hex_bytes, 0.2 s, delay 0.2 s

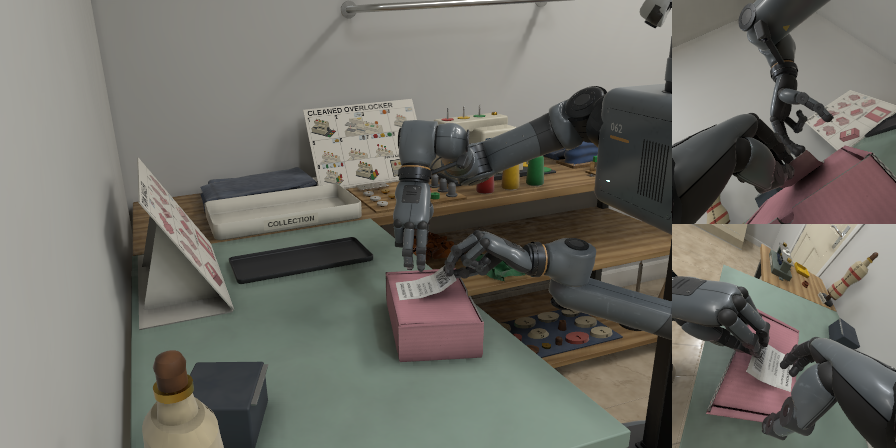R 140 450 1087, 4 98 17, -30 18 -94, 70, tips 16 3 124, 28 90 124, 6 90 125, -13 40 66. L 197 470 1033, -85 53 -1, 53 85 0, 0, tips 17 -39 123, 24 -52 124, 6 -52 124, -14 -43 57. Base. Camera 581, -2 33 94, 100 5 0

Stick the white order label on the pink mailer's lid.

8358278968037FF7F34418008008008008008008008008008008008007FE81E80B7ED7FF802FFF800800800800800800800800800800800800800800800
